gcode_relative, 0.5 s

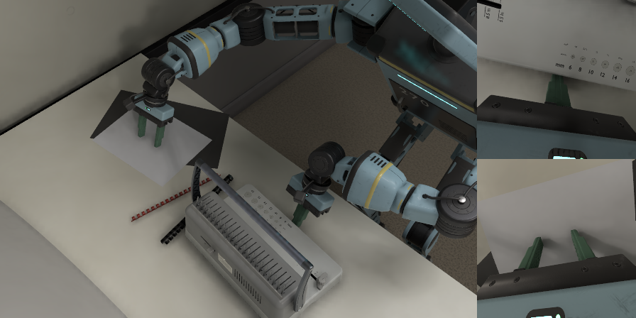R 634 -568 757, 32 4 -95, 12 -99 0, 54. L 558 -69 762, 37 -3 -93, -8 -100 0, 0. Camera 1242 394 1988, -46 -45 -77, -70 71 0

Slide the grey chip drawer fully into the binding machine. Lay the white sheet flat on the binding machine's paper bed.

T1 G91 G1 X0.1 Y0.1 Z1.7 A-0.1 B0.1 C0.0 S44.0
T2 G91 G1 X-14.1 Y2.5 Z23.4 A0.3 B-0.4 C-0.2 S15.0
